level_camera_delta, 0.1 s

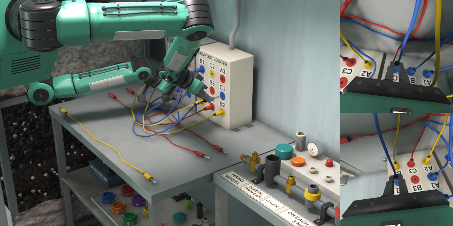R 107 804 1853, 59 71 38, -54 0 84, 13. L -5 871 2038, 59 71 38, -54 0 84, 13. Base. Camera 1800, -1 42 91, 100 3 0

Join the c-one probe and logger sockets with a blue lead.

R503500502500500500487 L501500500500500500487 B500500500
